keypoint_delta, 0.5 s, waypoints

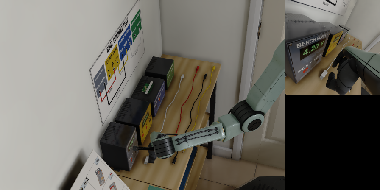R -75 1347 1024, -24 97 5, 14 -1 99, 9, tips 22 36 128, 24 77 131, 8 52 90, -13 48 80. Base. Camera 1389, -6 70 72, 100 8 0

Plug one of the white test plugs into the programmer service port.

R484515477491498496494499504t500500500i500500500m500500500r500500500 B500500500
